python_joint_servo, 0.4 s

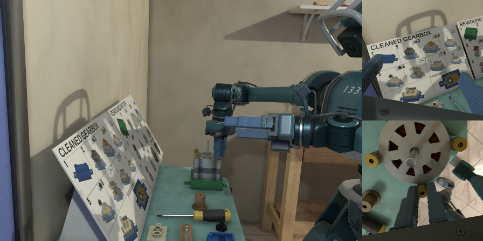R joints 82 40 -80 109 -94 97 117, 427 -144 123, 0 0 -100, -75 -66 0, 14. L joints 34 84 -35 138 12 -25 -129, 477 220 297, 89 -45 -7, -44 -81 -38, 110. Torso joints 401. Base. Camera 670 920 453, -10 -98 -20, -99 9 4
right.servo_j([1.439, 0.702, -1.395, 1.905, -1.637, 1.687, 2.044])
right.gripper.move(0.014)
left.servo_j([0.589, 1.458, -0.612, 2.407, 0.208, -0.445, -2.247])
left.gripper.move(0.110)
torso.move(0.401)
base.move(0.000, 0.000, 0.000)

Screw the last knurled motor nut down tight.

right.servo_j([1.451, 0.708, -1.404, 1.909, -1.629, 1.680, 2.850])
right.gripper.move(0.008)
left.servo_j([0.601, 1.457, -0.614, 2.408, 0.227, -0.449, -2.260])
torso.move(0.399)
